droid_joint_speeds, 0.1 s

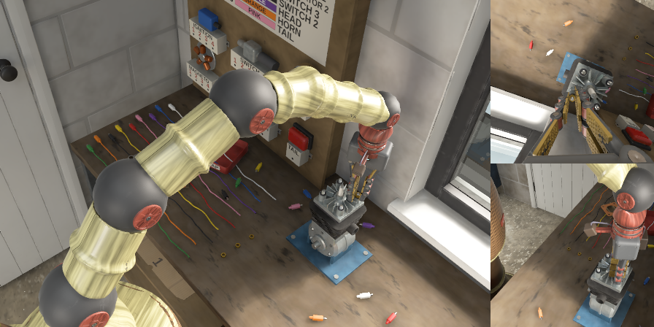R joints 35 34 23 66 1 55 -30, 615 -410 256, 1 0 -100, 11 99 1, 12. Torso joints 334. Base. Camera -320 -410 1306, 65 21 -73, 32 -95 2

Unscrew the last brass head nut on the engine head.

[0.01, 0.02, -0.01, -0.03, 0.00, 0.02, -2.01, 1.00, 0.000, 0.000, 0.000, 0.00]
